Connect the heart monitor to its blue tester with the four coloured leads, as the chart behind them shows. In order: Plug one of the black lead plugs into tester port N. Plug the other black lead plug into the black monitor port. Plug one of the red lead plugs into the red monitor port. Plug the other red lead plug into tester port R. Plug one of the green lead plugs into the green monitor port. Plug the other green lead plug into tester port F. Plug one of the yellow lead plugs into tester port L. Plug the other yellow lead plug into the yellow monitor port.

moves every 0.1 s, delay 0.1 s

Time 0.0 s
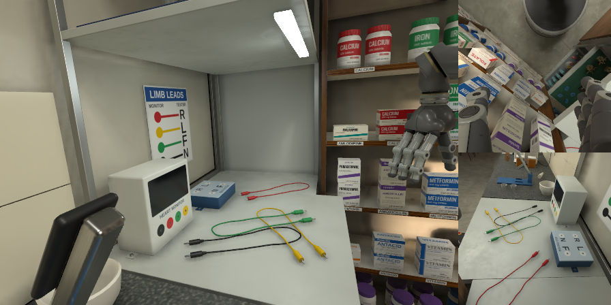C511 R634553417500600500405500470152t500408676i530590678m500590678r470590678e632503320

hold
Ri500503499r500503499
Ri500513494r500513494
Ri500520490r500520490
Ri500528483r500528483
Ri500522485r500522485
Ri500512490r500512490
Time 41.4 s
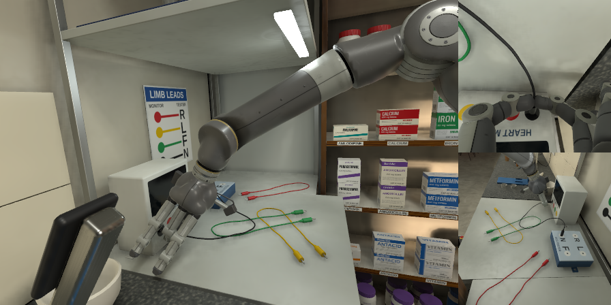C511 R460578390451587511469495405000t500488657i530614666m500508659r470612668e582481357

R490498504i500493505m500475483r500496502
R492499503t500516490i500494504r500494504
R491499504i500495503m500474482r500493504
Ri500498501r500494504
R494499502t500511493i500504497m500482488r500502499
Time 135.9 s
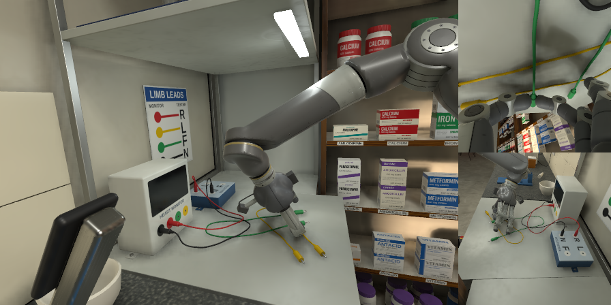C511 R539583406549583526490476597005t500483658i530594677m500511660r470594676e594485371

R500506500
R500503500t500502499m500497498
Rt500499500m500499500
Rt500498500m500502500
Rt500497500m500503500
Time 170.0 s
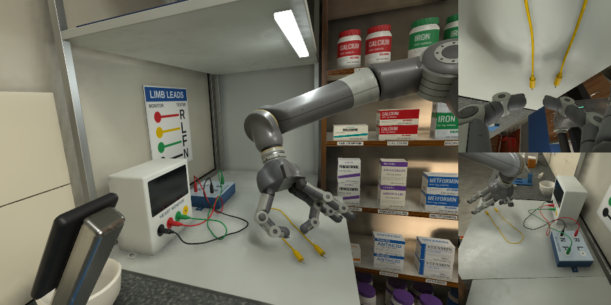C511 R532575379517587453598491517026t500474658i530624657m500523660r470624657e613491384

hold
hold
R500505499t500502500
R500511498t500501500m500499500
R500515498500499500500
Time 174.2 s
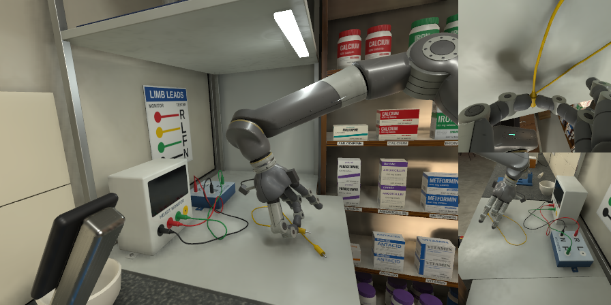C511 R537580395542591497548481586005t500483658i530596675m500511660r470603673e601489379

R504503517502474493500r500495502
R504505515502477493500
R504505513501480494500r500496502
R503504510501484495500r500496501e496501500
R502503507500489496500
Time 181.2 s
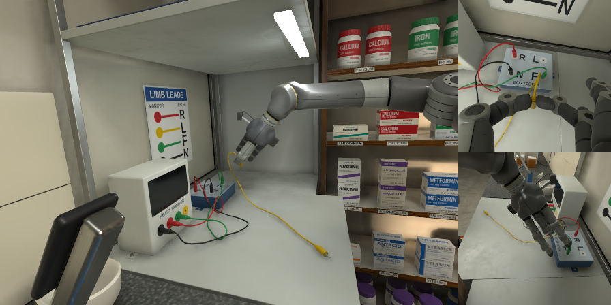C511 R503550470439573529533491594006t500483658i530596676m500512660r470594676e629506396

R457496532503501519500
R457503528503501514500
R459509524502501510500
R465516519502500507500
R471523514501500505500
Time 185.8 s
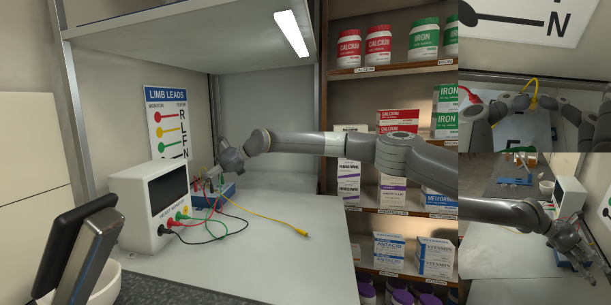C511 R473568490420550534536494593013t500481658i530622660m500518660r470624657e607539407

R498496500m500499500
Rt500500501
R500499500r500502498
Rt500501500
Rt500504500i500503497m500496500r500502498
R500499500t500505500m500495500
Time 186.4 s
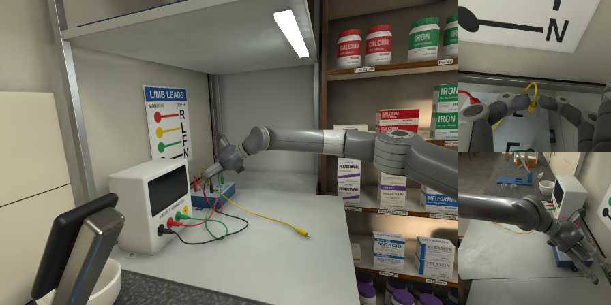C511 R472566490420550534536494593012t500481658i530621660m500517660r470623659e606538407

R499499501
Rt500504500m500495500
R500500500t500504500m500495500
Rt500504500m500495500
Rt500500499m500499499
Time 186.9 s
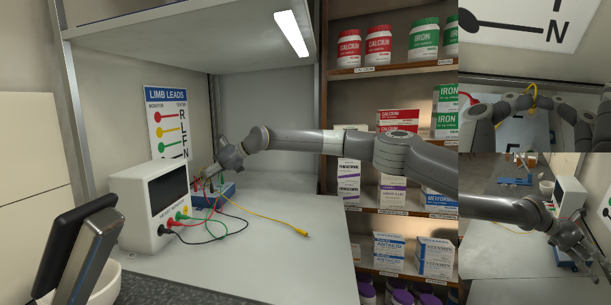C511 R472566490420550534536494593001t500486659i530620661m500511661r470622659e605538407

R500502500t500507495i500502498m500489493r500501499
R501504500t500513491i500499501m500479486r500497502
R501507500t500518489i500495504m500473481r500494505
R500510500t500518488i500493505m500472480r500492506
R499514500i500493506r500494504
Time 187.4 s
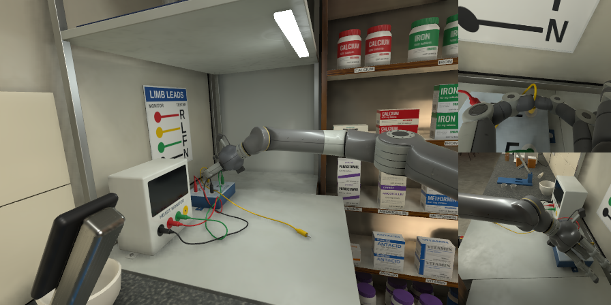C511 R472566490420549534536493593000t500489657i530617664m500508659r470615665e606538407

R498517501i500492505r500496503
R498520502i500493505r500499501
R500519502i500496502
R500520502t500515491m500475484
R500521502t500513493i500505497m500478487r500501499
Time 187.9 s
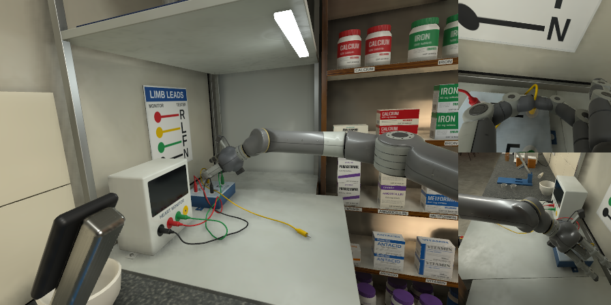C511 R472568490420549535536493593000t500489656i530604673m500508658r470608670e605539407

Rt500511494i500507495m500481489r500502498
R500520502t500509495i500506496m500483491r500503498
R500512502t500505497i500505496m500489494r500506496e502507501
R501504501t500498500i500513490m500500499r500511492e502503501
R501501500t500493501m500508501r500508494
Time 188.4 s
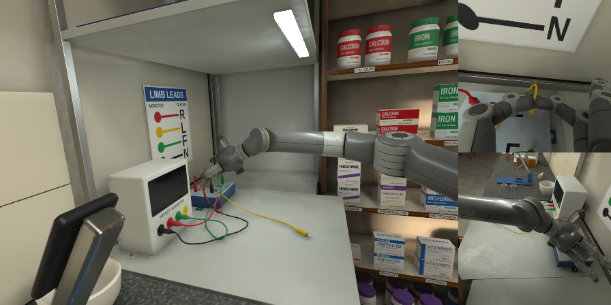C511 R472567490420550534536493593000t500488657i530605672m500508658r470613667e605539407

R501500500t500492501m500510501
Rt500493501m500509501r500505495
R500498500t500496501m500504501r500506495
Rt500499500i500508494
Ri500507494m500499500
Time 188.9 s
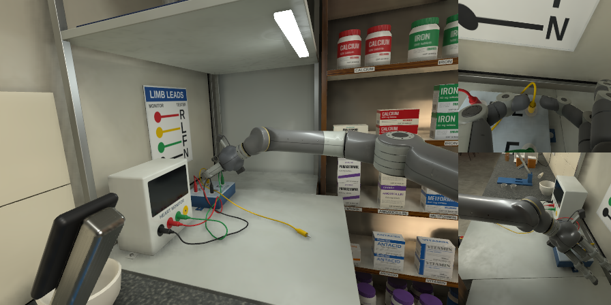C511 R472567490420550534536494593015t500480658i530613667m500518660r470623658e606539407

Rt500496500i500506495m500503500
R503499498t500494500i500506494m500505500
R508497496i500507494m500505500
R513491495t500497500
R515486494499501499500
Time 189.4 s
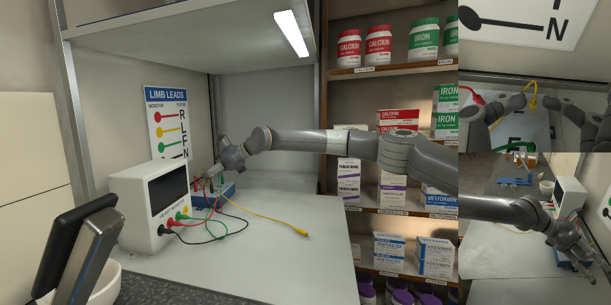C511 R474566489420550534536494593024t500475658i530623658m500523660r470625657e608537407

R517480490495501496500
R519477485491501493500
R521476480487503489500
R522478475482504485500
R523484468479506482500e478469484
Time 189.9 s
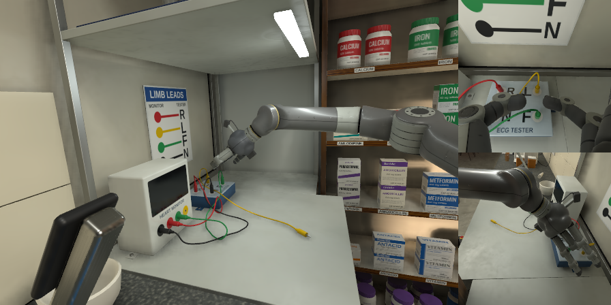C511 R485555481429564528540504592026t500475658i530625657m500523660r470625657e614524404

R525491463478507479500e471471481
R527496460478508478500e469472479
R528498456479508478500
R529503455481508479500
R530506456483508479500
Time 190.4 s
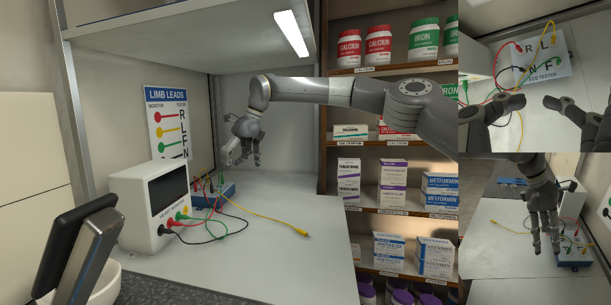C511 R501552459461592505558520579026t500475658i530625657m500523660r470625657e603508394

R530508455485508479500
R529509455486508480500
R530511455487507481500e497491493
R530512456488507481500e500492494
R530514457489507481500e500492494
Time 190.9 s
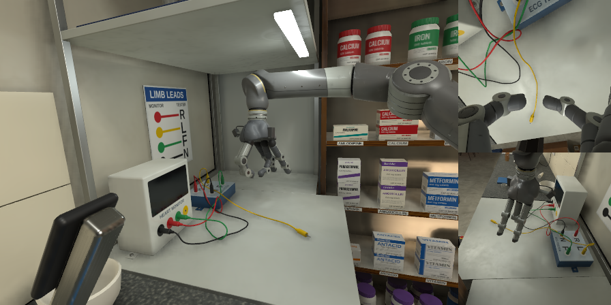C511 R519558435495599484576514564026t500475658i530625657m500523660r470625657e601500388

R529515456489506482500
R528519458490506483500
R527521460491505484500
R524523465493504485500
R519522472494503488500e501502502
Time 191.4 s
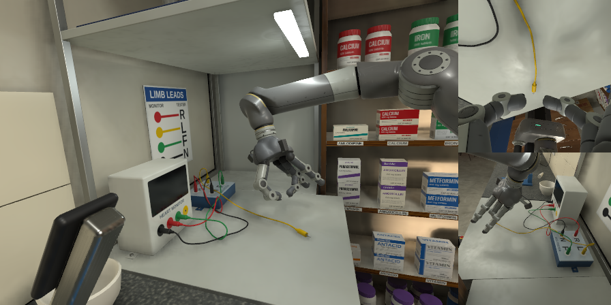C511 R535568412523592467585498553026t500475658i530625657m500523660r470625657e604494385

R513520479496502492500e502505505
R509517487497502494500
R505509493
hold
hold
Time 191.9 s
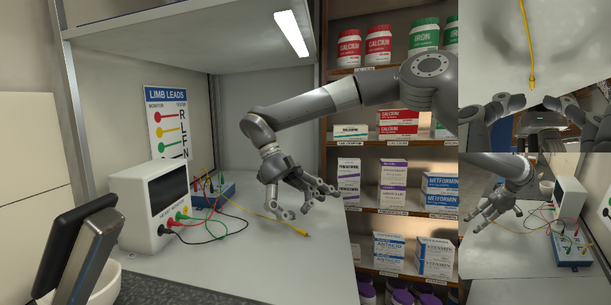C511 R541576403532586461586490550026t500475658i530625657m500523660r470625657e605495386

R500500500
Rt500501500
R501505499m500499500
R501510498
R501514497500499500500
R501517497
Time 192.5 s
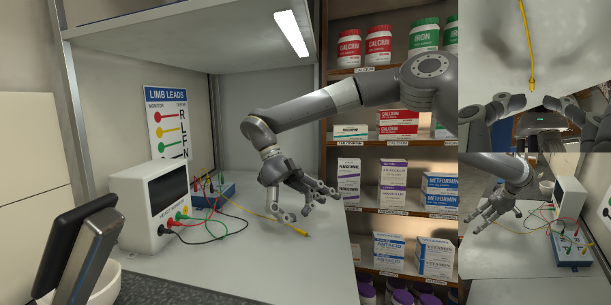C511 R541578403532586461586490550024t500475657i530625657m500523660r470625657e605496386

R501517498
R501514499
R501509499
R500506500
hold
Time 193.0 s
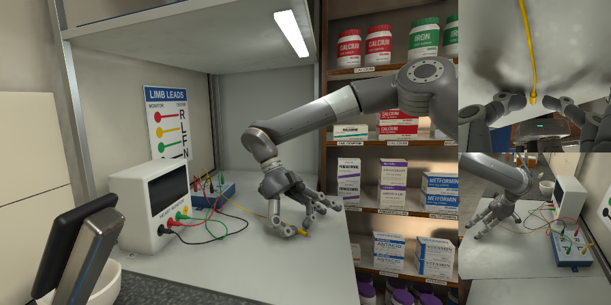C511 R542586402533586461586490551024t500475658i530625657m500522660r470625657e605498388

hold
Rt500500501
Rt500504501m500495500
hold
Rm500495500
Rt500503500m500495500
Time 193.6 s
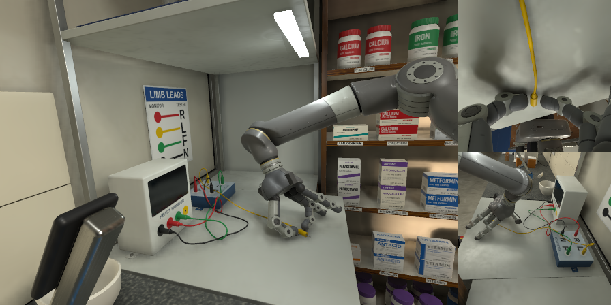C511 R541586402532586461586491551017t500479657i530625657m500519660r470625657e605498388

Rt500503500m500495500
Rt500503500m500495500
Rt500503500m500495500
R501501500t500504500m500495500
Rt500499500m500499499
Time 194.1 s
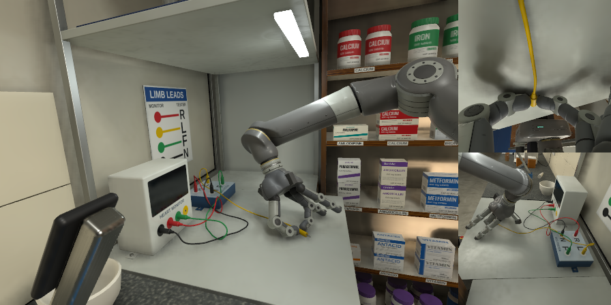C511 R542587402532586461586491551007t500482657i530625657m500512660r470625657e605498388

Rt500501499i500497502m500496497r500498502
Ri500494505r500496504
R500501500t500503499i500493506m500495498r500495504
Ri500494505r500496504
Ri500493505m500495498r500496503
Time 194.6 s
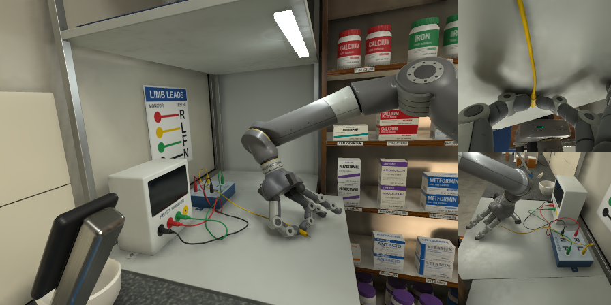C511 R542587402532586462586490551006t500482657i530621660m500512660r470620661e605498388

Ri500493505m500494497r500494504
R500500500t500504499i500492506m500493497r500494504
R500497500500500499500t500505498m500492496r500493505
R499493499501498498500i500492506m500491496r500493505
R497489499503495498500t500506497i500492505m500490495r500493505
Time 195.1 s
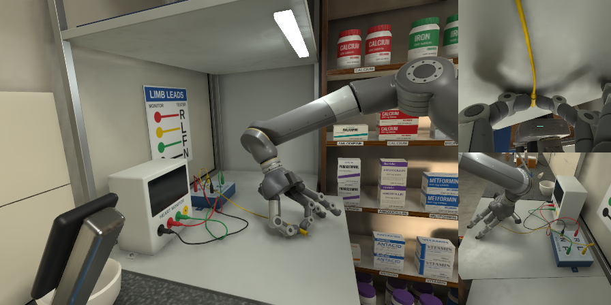C511 R542586402534586462585488551006t500483658i530614665m500511660r470612666e604498388

R496487500504490499500i500492505r500492505e493493492
R495487499505483500500t500504498i500492505m500493496r500492504e492491490
R493490500506476501500i500492505r500493504
R492493500506471502500i500492505r500493503
R491495500504469503500t500505498i500494503m500491495r500494503
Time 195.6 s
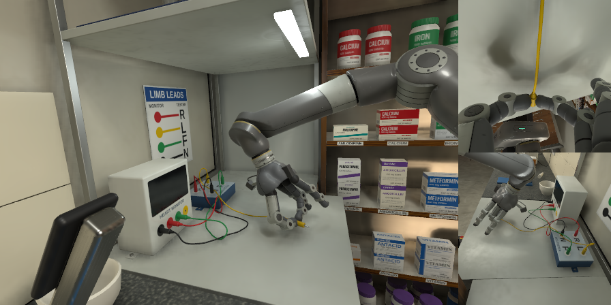C511 R539580402542589483565483574005t500483658i530602673m500511660r470601673e600493382

R491496500503467503500t500506497m500490494r500495502e499489489
R491496501503467503500t500507496m500489493e503490491
R491496501502468503500t500508496i500497501m500487493r500498501e506489491
R490497501501467503500t500509496m500486492e508490492
R489497502500466503500
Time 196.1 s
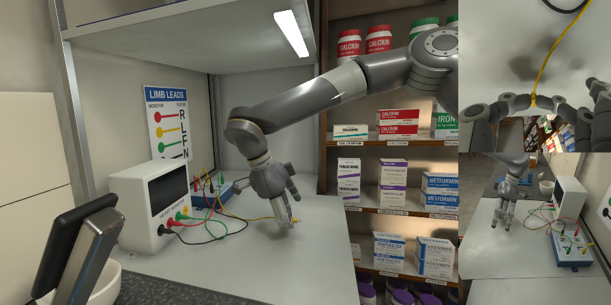C511 R534578404538591514510481598005t500483658i530596676m500511661r470595676e600487376

R489498502500467502500
R490498502500467502500
R489498502500467502500e516494498
R489498503500467502500e518496501
R489499504500466501500e518497502
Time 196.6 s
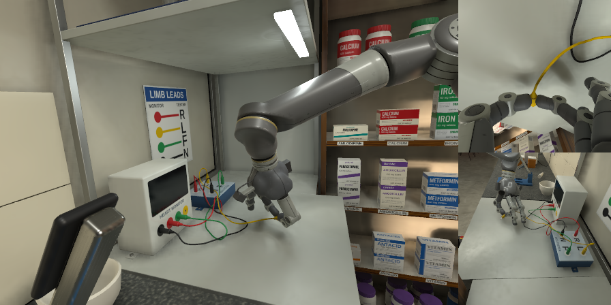C511 R527577405519592533448480583005t500483658i530595676m500512661r470595676e606482373

R488500503501466500500e518498502
R488500503501466500500e518500504
R488500504501467500500e519502506
R488501505501467500500e520505508
R488502504502466500500e520507510
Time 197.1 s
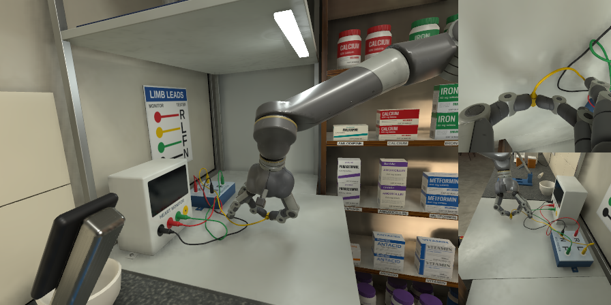C511 R519576407494592539408480533005t500483658i530595676m500512661r470595676e616482375

R488502504503466501500e521509513
R487503505503467502500e521513516
R487505506503467502500e521518518
R487507505503467503500e522522521
R488507505503468504500e522526522
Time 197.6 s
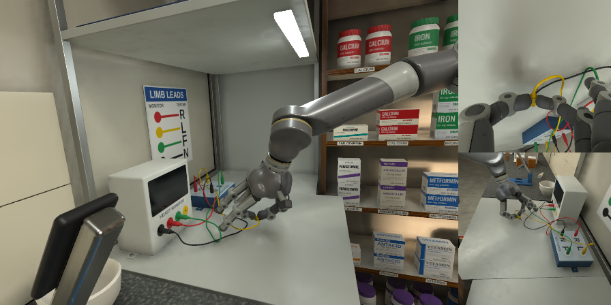C511 R511578410468589532408479469005t500483658i530595676m500512661r470595676e627488383

R488507505504471505500e520528522
R489507505504475505500
R492505503504481505500
R495503502503488503500
R499502501501495501500
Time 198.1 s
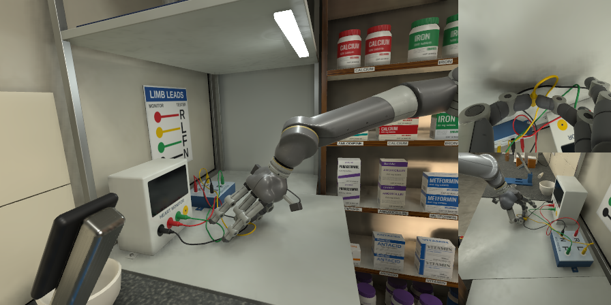C511 R505582411449584519434476429005t500483658i530595676m500512661r470595676e636502393

R500501500500499501500
Rt500507497i500499500m500488494r500499500
Rt500504498m500492496
R500502502
R502506506500500499500
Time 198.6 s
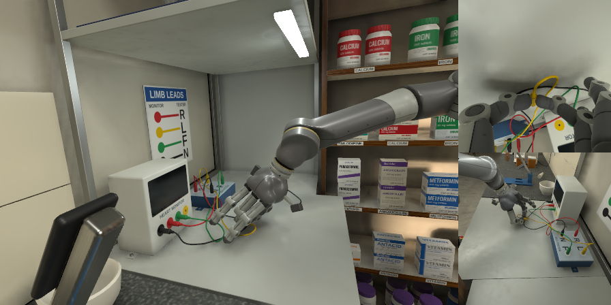C511 R505582412448583518436476427005t500483658i530594676m500511661r470594676e638503394

R502508506
R501507503
R500504501i500503499m500493496r500503499
Rt500502498i500512494m500497497r500512494
Rt500499499i500522488m500503498r500522488
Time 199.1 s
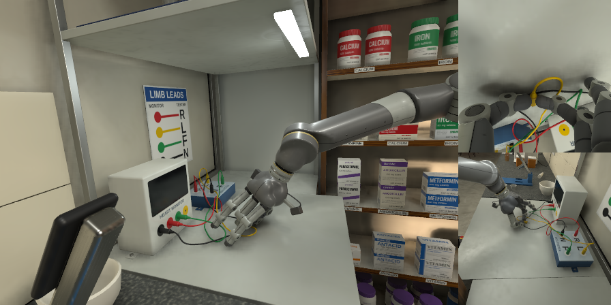C511 R505585414448584518436476427005t500483658i530595676m500511661r470595676e637505395

Rt500498500i500521487m500505499r500522487
Ri500516489m500505500r500516489
Ri500512491r500511491
Rt500499500
hold
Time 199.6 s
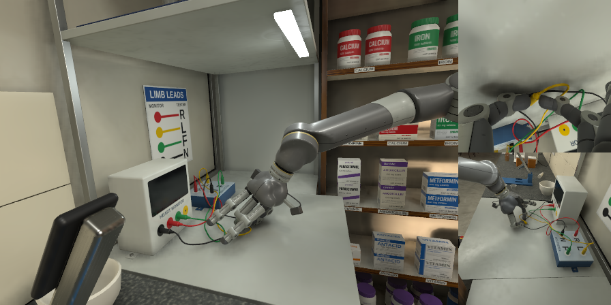C511 R505585414448584518436476427012t500482658i530622659m500517660r470622660e637505395

Rr500502498
hold
hold
R500500500500503497500t500498500m500502500
R499500500500506495500
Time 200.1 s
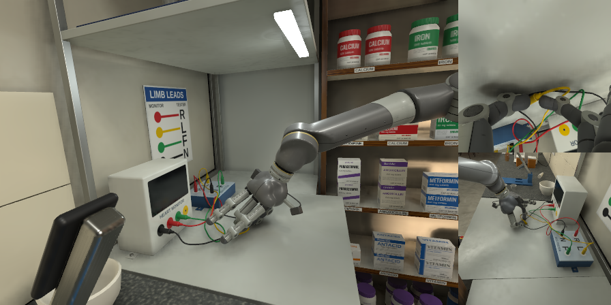C511 R506585414449584518436477427013t500481658i530624657m500517660r470624657e637505395

R497501499501510492500
R497502500502514490500e467482489
R497502499502514491500
R498502500502512492500
R499501500501507495500
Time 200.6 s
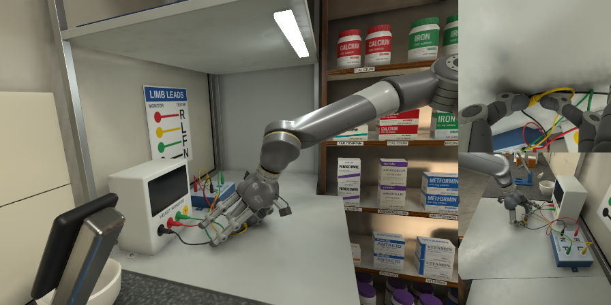C511 R505586414468590529419489443016t500480658i530624657m500519660r470625657e623497390

hold
hold
hold
hold
hold
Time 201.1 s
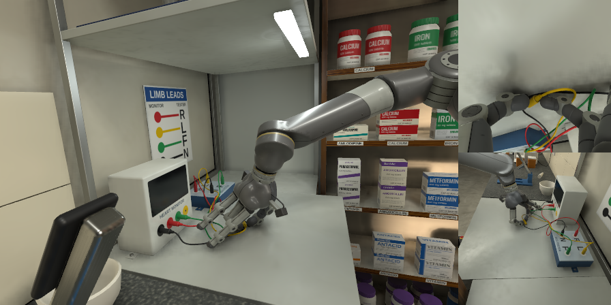C511 R504587414471591531416492446016t500480658i530624657m500519660r470625657e619495388

hold
hold
Rt500505501m500495500
R500500501
Rt500505500m500495500
Rt500500499m500499500
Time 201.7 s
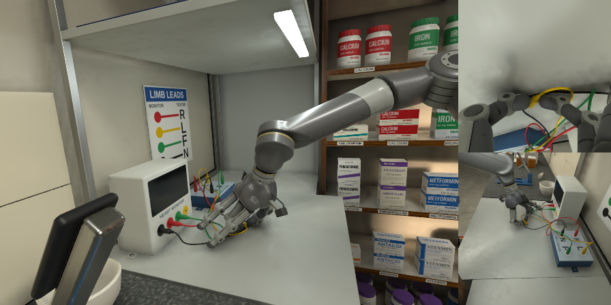C511 R504586414471591531416492446011t500482658i530624657m500516661r470625657e619495388

Rt500502498i500498501m500494497r500498502
Rt500506496i500495505m500489494r500493506
Rt500507496i500493506m500488493
Rt500504498i500492506m500493497r500492506
Ri500492506m500495498r500492506
